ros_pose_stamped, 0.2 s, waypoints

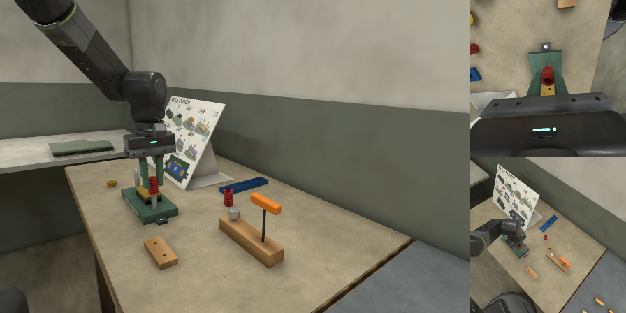R 394 321 93, 0 0 -100, -97 -23 0, 24. Base. Camera 330 -331 342, 38 88 -28, 92 -39 2
pose: {position: {x: 0.3938, y: 0.3207, z: 0.0929}, orientation: {x: -0.784, y: 0.621, z: 0.002, w: 0.000}}
gripper: {position: 0.0240}
base: {forward: 0.0000, left: 0.0000, turn_left: 0.000}

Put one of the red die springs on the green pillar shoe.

pose: {position: {x: 0.3939, y: 0.3208, z: 0.0560}, orientation: {x: -0.784, y: 0.621, z: 0.001, w: 0.001}}
gripper: {position: 0.0002}
base: {forward: 0.0000, left: -0.0001, turn_left: 0.000}
